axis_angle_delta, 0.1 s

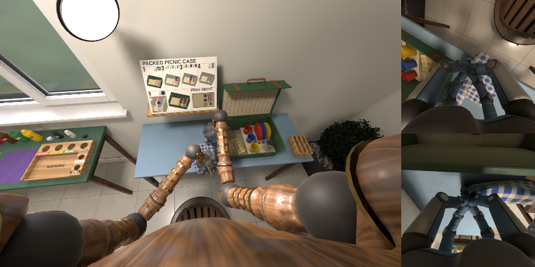R 600 -134 126, 5 19 -98, -71 70 10, 5, tips 0 -13 175, 11 1 173, 2 11 173, -8 -2 172. L 392 -132 127, -1 -43 -90, -90 39 -18, 2, tips 0 11 174, 11 -1 175, 2 -11 174, -9 1 173. Base. Camera 104 -9 1005, 53 -7 -84, -13 -99 0

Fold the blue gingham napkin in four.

right position: -0.1 1.0 -1.1; rotation: -0.94 0.14 0.32 3.2; gripper: 0.0; thumb: 0.0 2.2 -1.5; index: -3.0 -0.1 -2.4; middle: -0.2 -2.9 -2.2; ring: 2.7 0.2 -2.1
left position: -0.1 0.9 -1.2; gripper: 0.0; thumb: 0.0 -2.1 -1.6; index: -3.4 0.1 -2.8; middle: -0.2 3.2 -2.6; ring: 3.1 -0.1 -2.5
base: 0.0 0.0 0.0
